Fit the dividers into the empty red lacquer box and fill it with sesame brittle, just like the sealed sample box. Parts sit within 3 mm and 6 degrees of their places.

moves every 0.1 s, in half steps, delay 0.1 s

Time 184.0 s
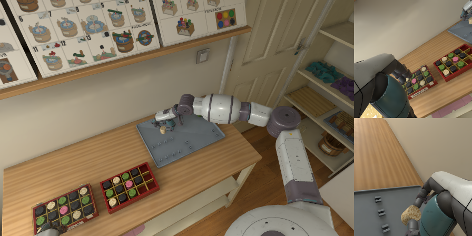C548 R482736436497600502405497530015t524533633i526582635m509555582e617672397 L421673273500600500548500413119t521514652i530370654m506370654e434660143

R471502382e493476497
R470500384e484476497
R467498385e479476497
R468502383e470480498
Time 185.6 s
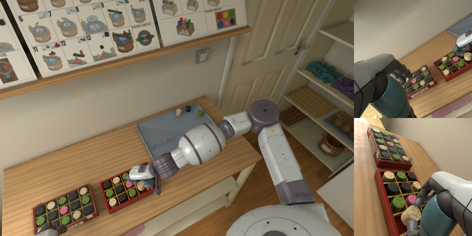C548 R459738355497600502405497530015t524533633i526582635m509555582e589660394 L421673273500600500548500413119t521514652i530370654m506370654e435659142

hold
hold
R500510500
R501522503
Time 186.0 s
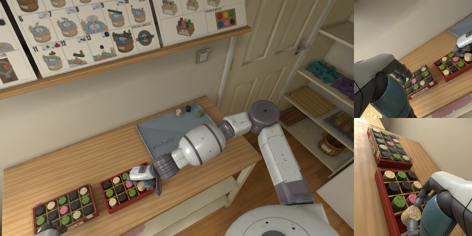C548 R459739355496600502405496530015t524533633i526582635m509555582e589660394 L421673273500600500548500413119t521514652i530370654m506370654e434660142

R501534503
R501536503
R500532500
R501522498
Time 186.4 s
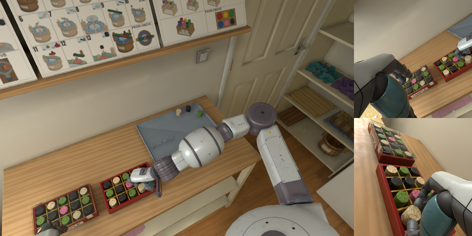C548 R459745356496600502405496530015t524533633i526582635m509555582e588665395 L421673273500600500548500413119t521514652i530370654m506370654e434660142

R500510500
R500504500
hold
hold
